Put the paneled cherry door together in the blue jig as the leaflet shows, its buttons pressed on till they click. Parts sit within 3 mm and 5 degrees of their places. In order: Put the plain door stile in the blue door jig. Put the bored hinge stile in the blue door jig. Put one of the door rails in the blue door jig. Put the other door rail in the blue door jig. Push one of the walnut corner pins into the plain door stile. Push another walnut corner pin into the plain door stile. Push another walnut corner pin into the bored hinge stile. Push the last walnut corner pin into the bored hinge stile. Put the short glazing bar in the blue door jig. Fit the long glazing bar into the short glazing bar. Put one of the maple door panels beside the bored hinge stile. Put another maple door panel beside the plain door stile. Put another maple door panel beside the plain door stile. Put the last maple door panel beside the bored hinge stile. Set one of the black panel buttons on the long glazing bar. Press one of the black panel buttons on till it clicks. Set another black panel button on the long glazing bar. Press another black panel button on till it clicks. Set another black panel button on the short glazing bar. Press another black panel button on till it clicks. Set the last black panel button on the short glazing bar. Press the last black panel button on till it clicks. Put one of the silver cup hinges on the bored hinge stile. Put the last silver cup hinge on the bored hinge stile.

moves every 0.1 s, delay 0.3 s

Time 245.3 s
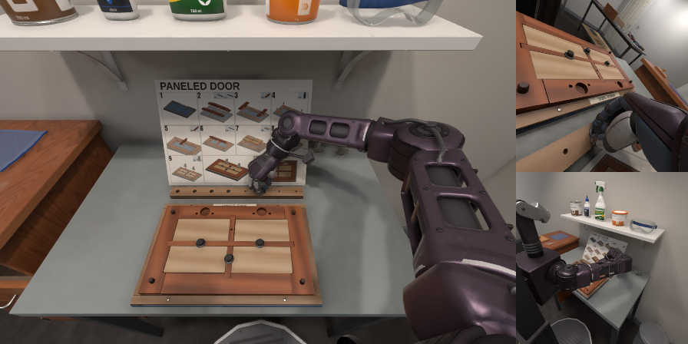C548 R502619344500600500414500450009t512526605i521547606m505548606r492534556l482533550e566557315

Rt501509498i499495499m500498499
hold
R500499499m500497499r500500498l501500498
R500497499i498495498r500500498
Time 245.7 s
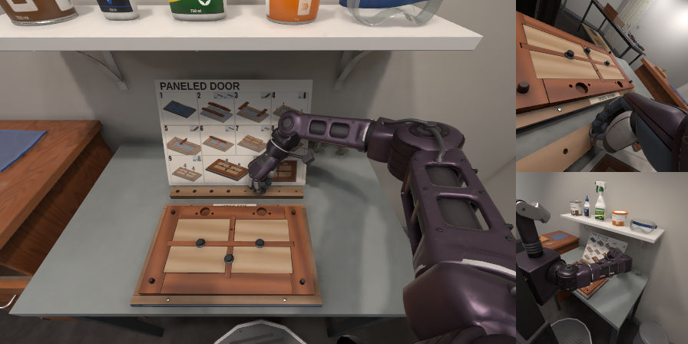C548 R502619344500600500414500450008t512527604i521547606m505549605r492534553l482533548e566557315

R499491499r500500498l501501498
R499484499r500500498
R495477492r500501498l500501498e503485500
R488474480e507481498
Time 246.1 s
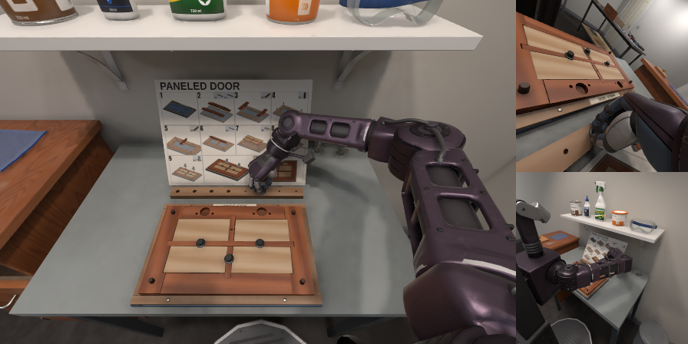C548 R502618344500600500414500450008t512527605i520547606m505549605r492534551l483533546e566556314

R479477467t501509498e507482497
R474487456r499501499e504487498
R471494452t502509497i499494498
R470499451t502510497m500496498r500501499l500501499
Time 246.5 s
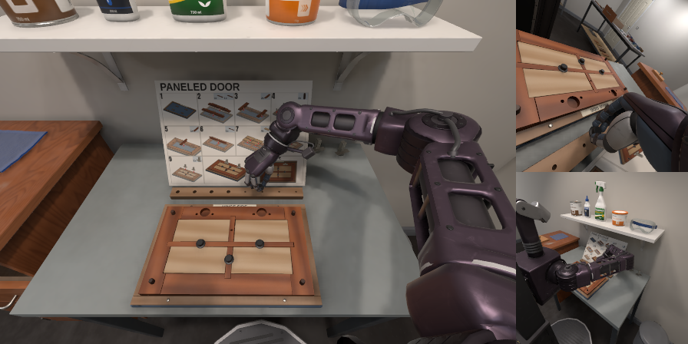C548 R498609337500600500414500450008t512527605i520547606m505549605r492535549l482534544e568550314

R473501455r500501498
R477504462
R484508473l500500499
R490510484
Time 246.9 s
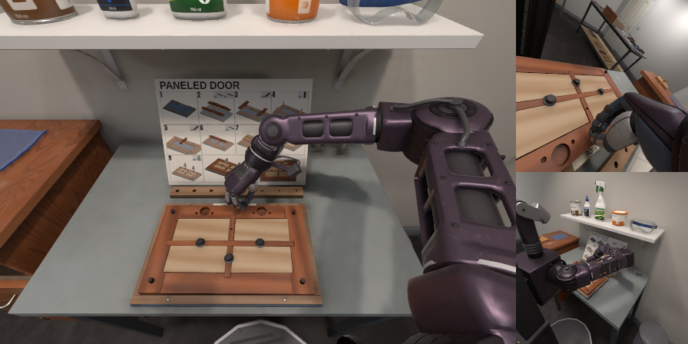C548 R487607319500600500414501450007t512527604i521547606m506548605r492536548l482535544e566546315

R495509492
hold
hold
hold
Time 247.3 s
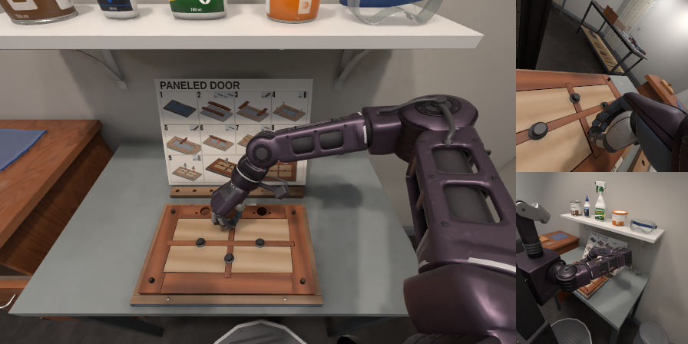C548 R482611312500600500413500450007t512527604i521547606m506548605r492536547l482535543e563547316

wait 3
R500500500
Re500496500
hold
R499499499
hold
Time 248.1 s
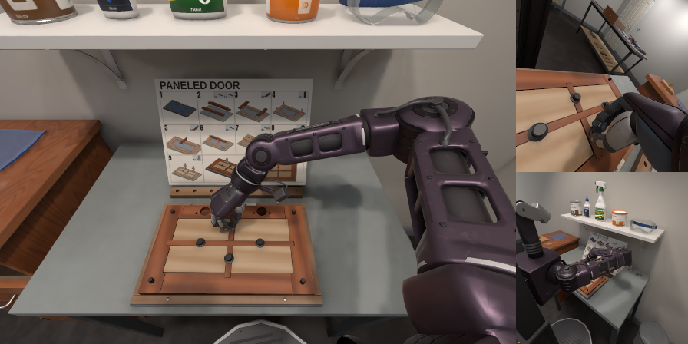C548 R482611312500600500414500450007t512527604i521547606m506548605r492536547l482535543e563547316

hold
R499501498499500500500
R499502498
R499504498499500500500
R499506499
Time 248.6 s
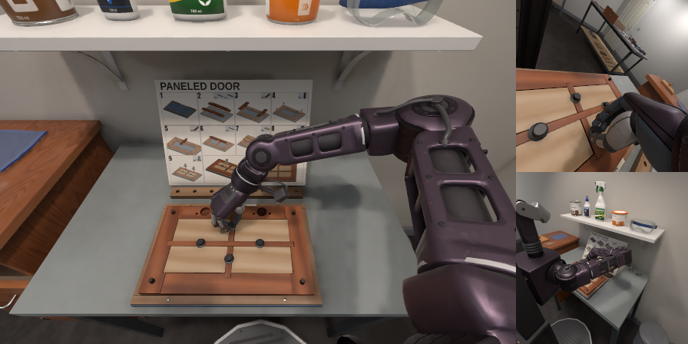C548 R482612312500600500414500450007t512527604i521547606m506548605r492536547l482535543e563547316

R499507499
R499506499
hold
hold
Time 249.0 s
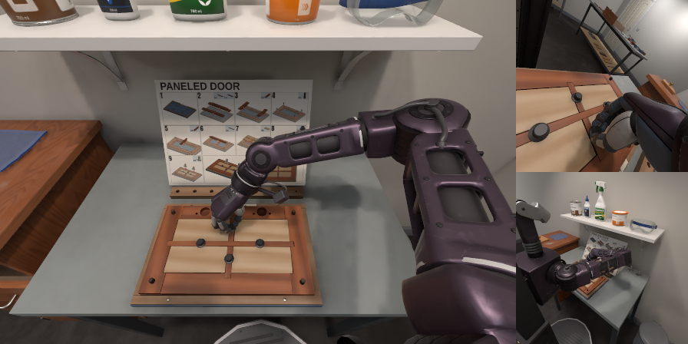C548 R482614312500600499414499450007t512527604i521547606m506548605r492536547l482535543e563549316

hold
Rt501505499i499497499m500498499
Rt501500500i500500501m500499500
Rt500498500i500502500m500502500
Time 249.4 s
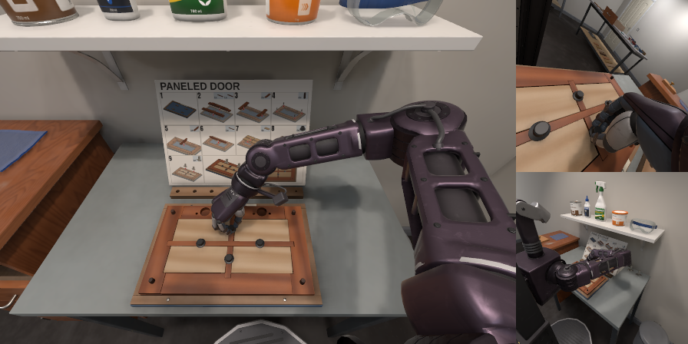C548 R482615312500600499414499450007t512527604i521547606m506548605r492536547l482535543e562549316

Rt500496500i500504499m500504500
Rt500493499i499510498m500508499r500500501l500500501
Rt500494500i500511498m500507500r500497503l501498502
Rt500499500i500507499m500504500r500498505l500498504
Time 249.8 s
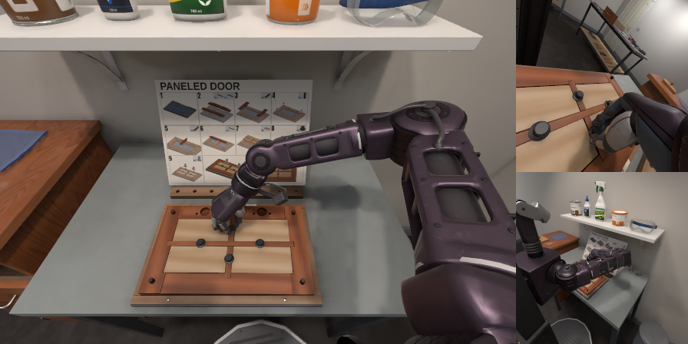C548 R482615311500600499414499450012t512525605i521548607m506550605r492536547l482535543e562549316

Ri500501500r500499503l500499503
R499496499r500500502l500500502
R498490498r500500502l500500503
R494489496l500500502
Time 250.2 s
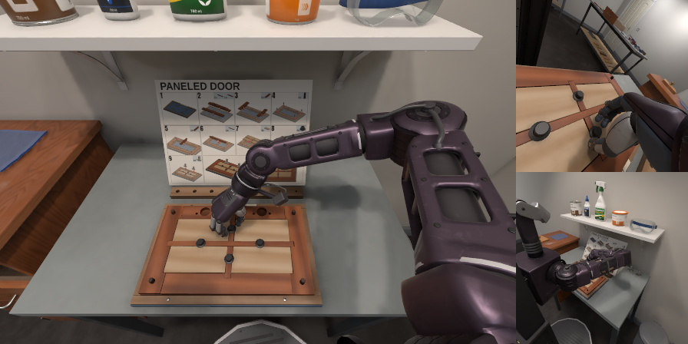C548 R482615311500600499414499450023t512521605i521558605m506557605r492534551l482533546e562549316

R489494493501500500500r500500502
R488501492502500500500r500500502l501500501
R493506494
R498509496r500500502
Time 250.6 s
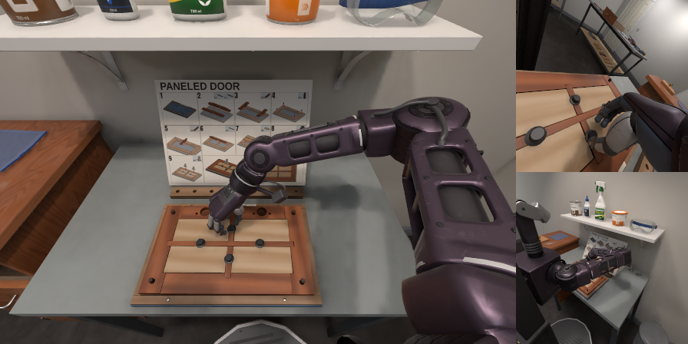C548 R480612310500600499414499450022t513522605i520557605m506557605r492534553l481533548e561547317

R501511497l500500501
R501514498
R502516498
R502518498t502501501
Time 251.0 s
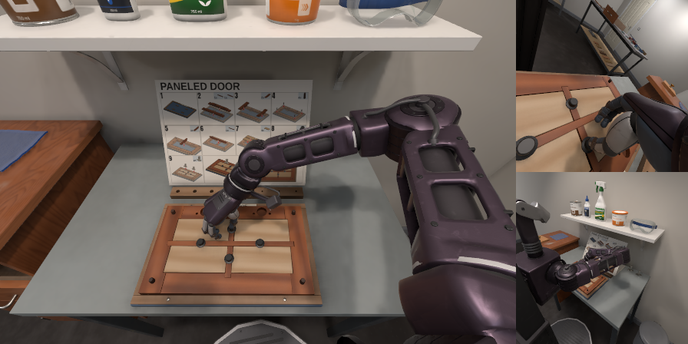C548 R479613309500600501413500450023t511521604i520557605m506557605r492534555l482533549e559547317

R501518499498500500500t503501501
Rt504501501
R499501502500500500500t505500502i499501500m500501501
Rt506499502m500501500
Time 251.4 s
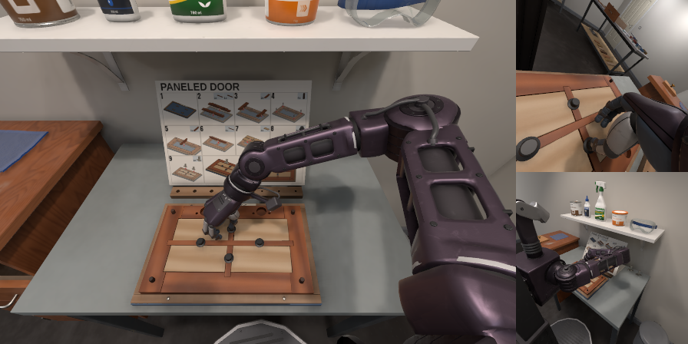C548 R479613309500600502413502450022t509522603i520557605m506557605r492534556l482533550e559547318

Ri500501500
hold
Rt502498500
R500502499
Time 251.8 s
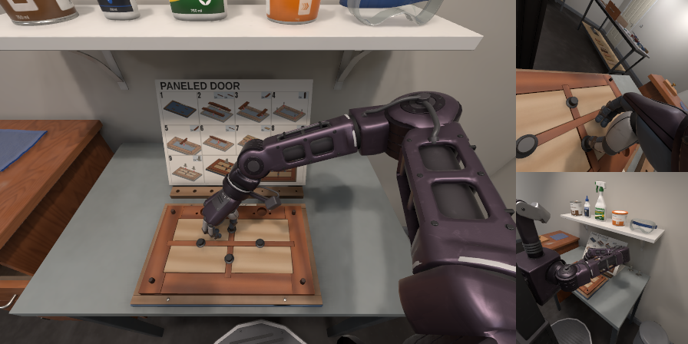C548 R479613309501600503413503450023t514522605i520558605m506558605r492534556l482533550e559546317

R499501499
R499498499t502499500i500499500m500499500
R500489499
R505479502499503500500t500501500
R519472509498511501500t498501500e527483489
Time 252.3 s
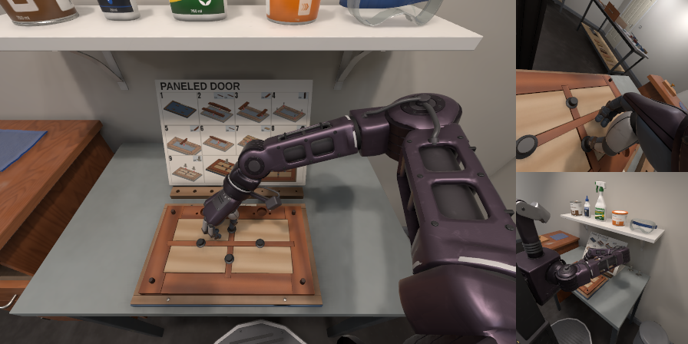C548 R479613309501600503413502450024t514521605i520558605m506558605r492534556l482533550e559547317

R535472516497519501500t498499500i500502500m500502500
R547480521498526501500
R553489524499529500500
R555496525500531500500e550496464
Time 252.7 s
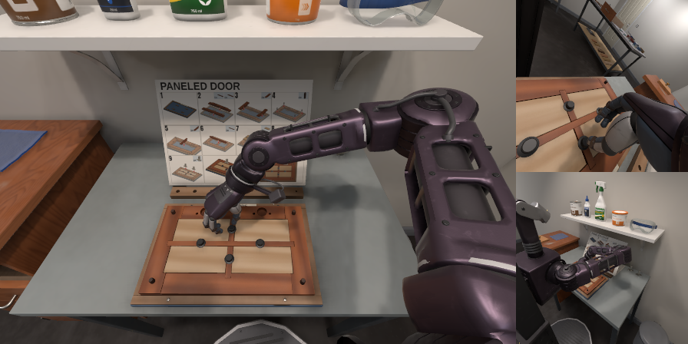C548 R484605312500600501409500458023t514521605i520557605m506557605r492534556l482533550e569541313

R555498526500531499500e546498462
R554499527500530499500e541502462
R553500528500530499500e533505465
R552500530500529500500e527506468
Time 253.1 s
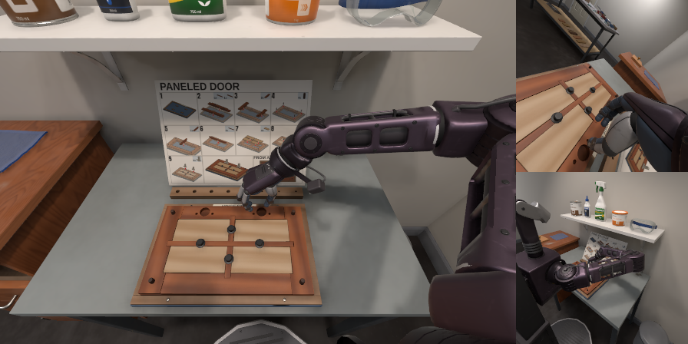C548 R504601321499600500400499497026t513520605i520559605m506559605r492534556l482533550e589540299

R551500533500529500500
R550500536500528499500
R547500539500527499500
R544500542500525499500
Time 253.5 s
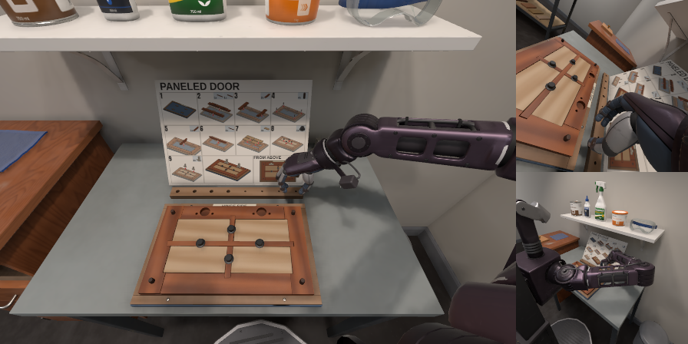C548 R525601333498600499407499536026t513520605i520559605m506559605r492534556l482533550e601542287

R541500546500523499500
R537500549501521499500e492497512
R534499551501519499500e487496519
R531499554501518499500e483494522
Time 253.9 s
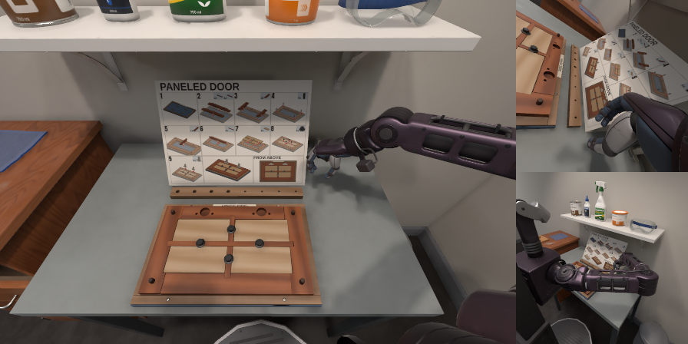C548 R544601349499600499426500567026t513520605i520559605m506559605r492534556l482533550e603544284

R529500554501517499500
R528502554501516499500
R526505549501514500500
R522512541501511500500
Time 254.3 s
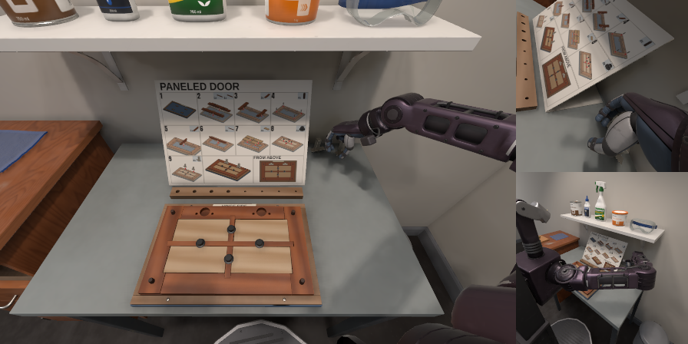C548 R558601369499600499446500584026t513520605i520559605m506559605r492534556l482533550e596542292

R516517529501507499500
R509518517
R504513508
R501507503
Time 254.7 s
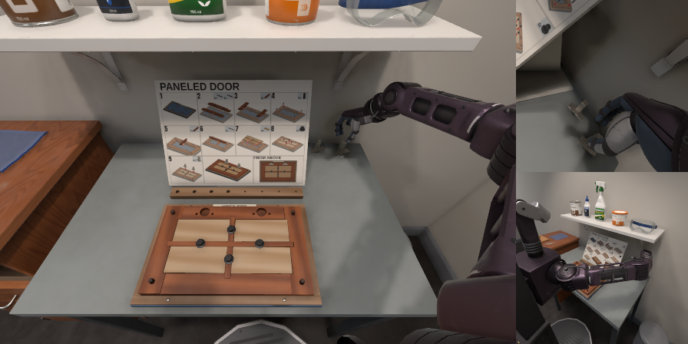C548 R569604386498600500462500592026t513520605i520559605m506559605r492534556l482533550e587547302

hold
hold
hold
hold
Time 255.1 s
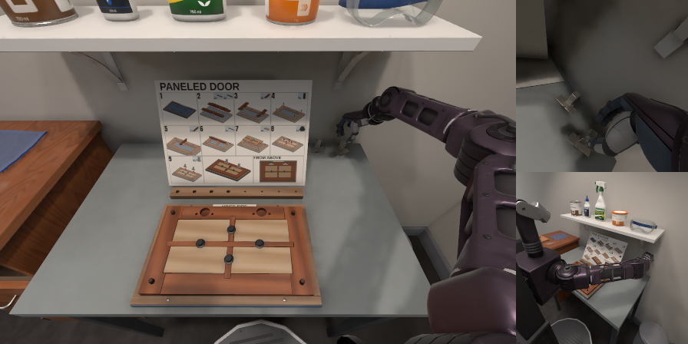C548 R571609390499600500463500593026t513520605i520559605m506559605r492534556l482533550e584550304

hold
R498498499
hold
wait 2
R501504499
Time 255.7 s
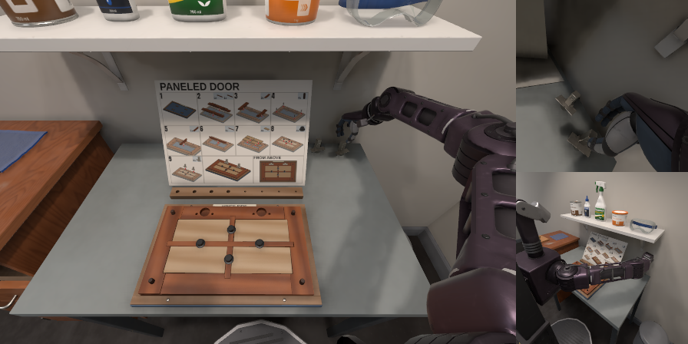C548 R571609390499600500463500593026t513520605i520559605m506559605r492534556l482533550e584550304

R502510500500501500500
R502513500
R500512499
R499507498
hold
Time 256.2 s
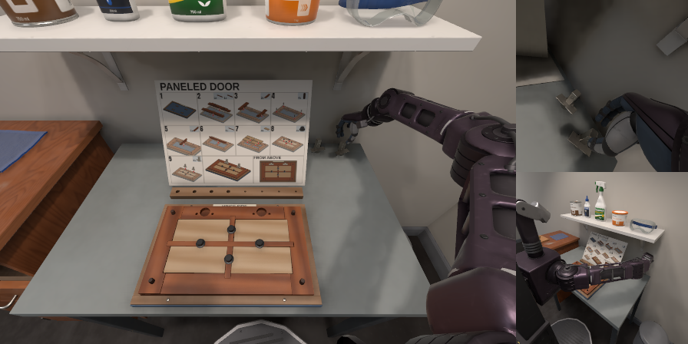C548 R571610390499600500463500593026t513520605i520559605m506559605r492534556l482533550e584551305

hold
Rt500506500i500494500m500496500
hold
Rt500506500i500494500m500495500
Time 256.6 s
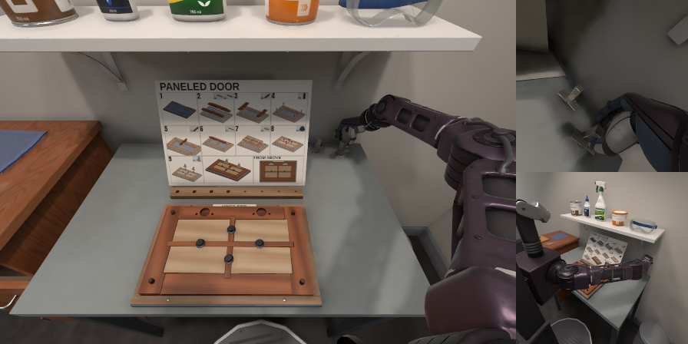C548 R572614390499600500464500593026t513520605i520559605m506559605r492534556l482533550e583553305

Rt500505500i500494500m500495501
Rt499505500i500494500
Rt500500499i500499500m500495500
Rt500505499i499497499m500498499
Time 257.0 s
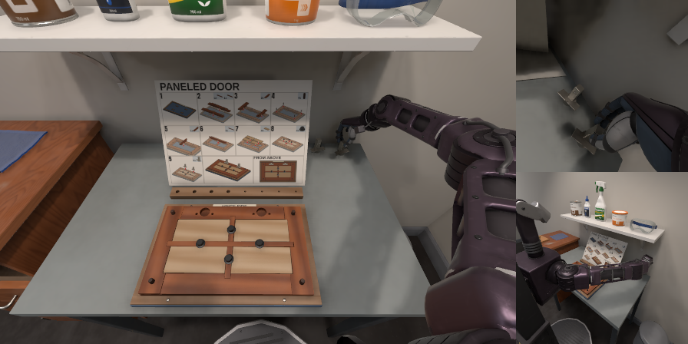C548 R572614390499600500464500593014t513526605i520552606m506553605r492534556l482533550e583553305

Rt501510497i499495498m499497498r500500498l500500499
Rt501513496m499497498l501500498
Ri499495498r500500497
Rt501511497i499494498m500495498l501500498
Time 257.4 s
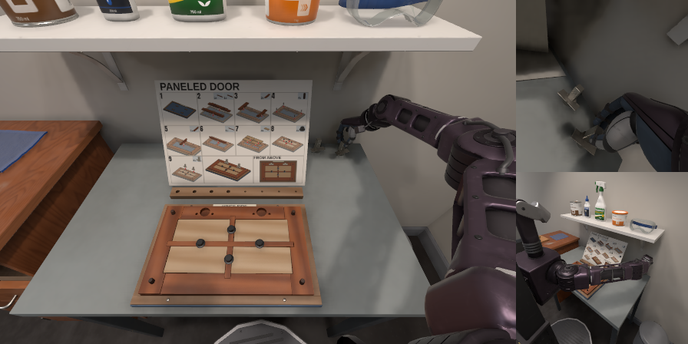C548 R572614390499600500464500593012t513526605i520551606m506552606r492534555l482533550e583553305

R499497499t500508498m500493497r500500498l500500498
R499494499i499497499r500500498l500500498
R499486499
R498478497r500500498l500500498
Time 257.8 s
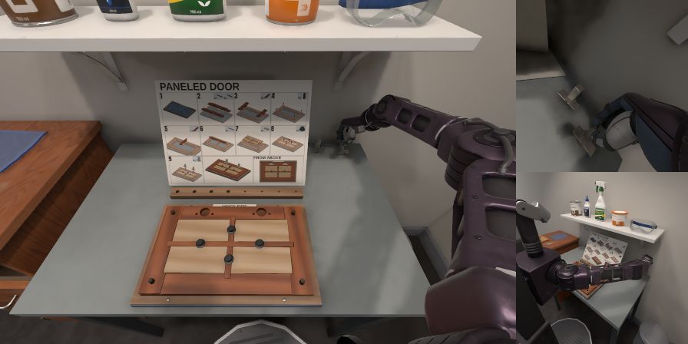C548 R572614390499600500464500593008t514530604i520548605m505553606r492534553l483533548e583553305

R490470486e514475488
R481467472500501500500t499508498r500500498l500501498
R475475457499503500500
R472486447499504500500e531486466
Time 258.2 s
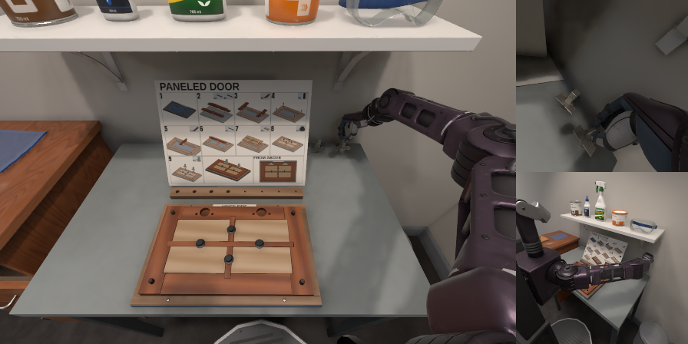C548 R570607389500600500464500593008t514529604i520548605m505552605r492533550l482533545e586548303

R472495444499504500500t499508497r500501499l500501499e530502465
R472498444500504500500
R471499446500504500500
R466499447500505500500
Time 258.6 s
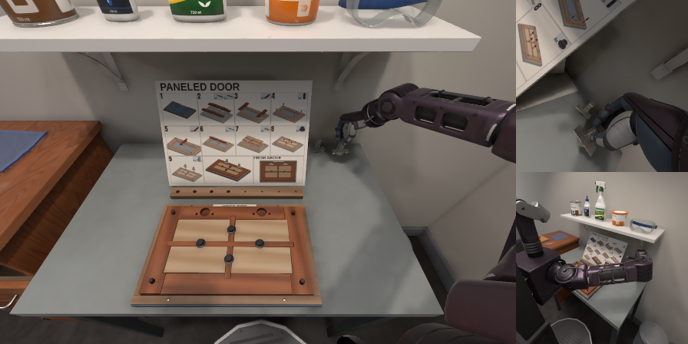C548 R561600371500600500468500595008t513529605i520548605m505552605r492534549l482534544e598541290

R461499451499506500500i500498500r499501499
R457500455499507500500
R452501460499507500500
R448500465500508500500e480491528
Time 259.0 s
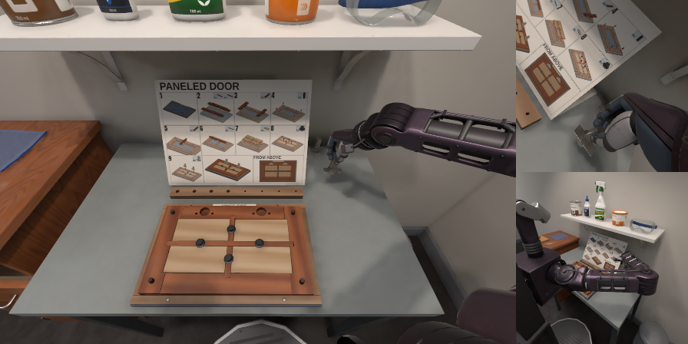C548 R550600353500600501473499596008t513529604i520548605m505552605r492534548l482535543e603543283

R445500470500509501500e466484539
R444500475499509501500e457483544
R443500477499509500500e444481547
R444500478499509500500e435474543
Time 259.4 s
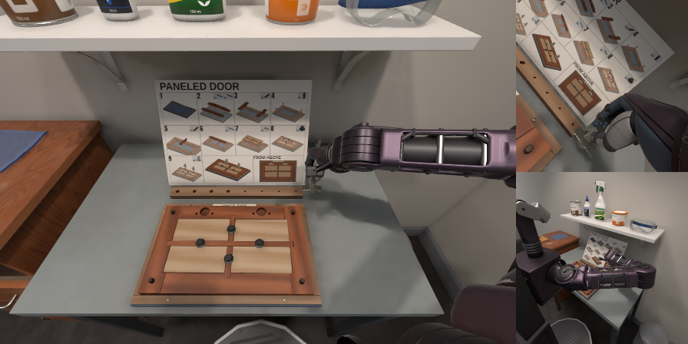C548 R529600336500600501485499599008t513529604i520548605m505552605r491535547l482535543e595540293

R451502481500508500500e435473534
R461506484500506500500e441475523
R475509489500504501500t498508497r500501499e457485513
R487510494e475494506
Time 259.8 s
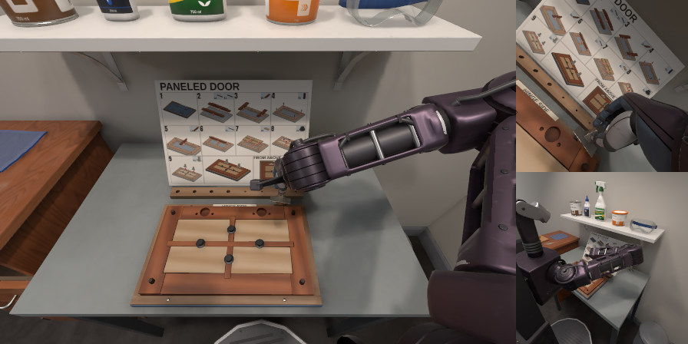C548 R508600328500600500496500600008t513529604i520548605m505552605r491535547l482535543e572531309

R495506498
R498502499
hold
hold
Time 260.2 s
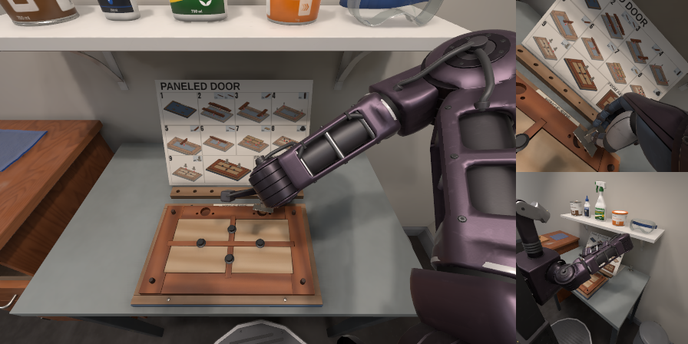C548 R501604325499600500500500600008t512529604i520547605m505552605r491536547l482535543e560527313

hold
hold
R500500500
R500501500
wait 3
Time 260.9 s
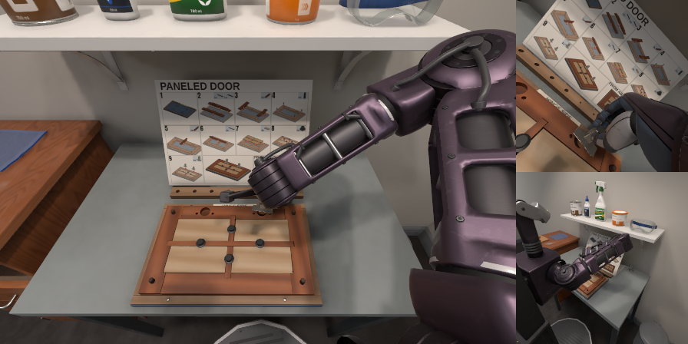C548 R501604326499600500500500600008t512529604i520547605m505552605r491536547l482535543e560527313

R499499499501497500500
R498500498501493500500e501495498
R498501498501490500500
R498501498501489500500
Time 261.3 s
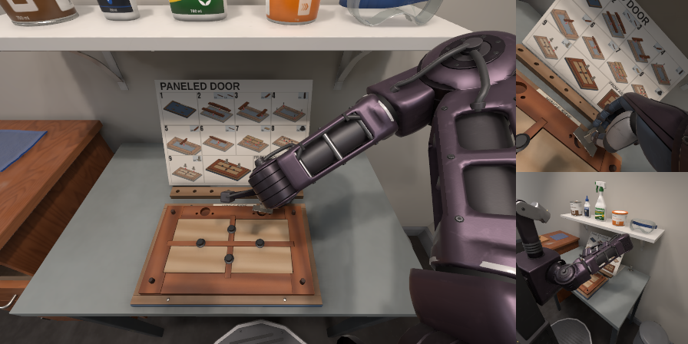C548 R501604326499600500499500600008t512529604i520547605m505552605r491536547l482535543e560527313

R498501499501490501500
R498501499501493501500
R499503499
R499505499500499500500
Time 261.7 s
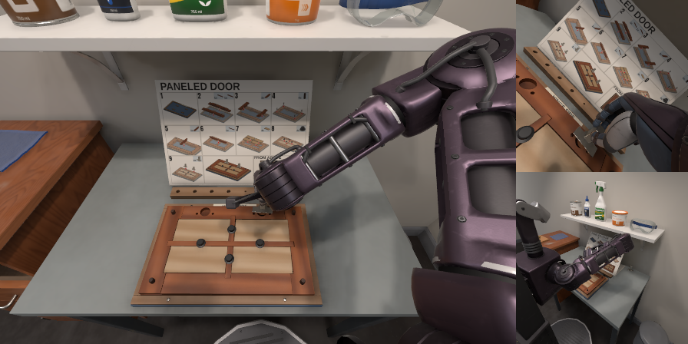C548 R501605325499600501485498599008t512529604i520547605m505552605r491536547l482535543e562526312

R499506499
R499507499
R499506499
R499506499
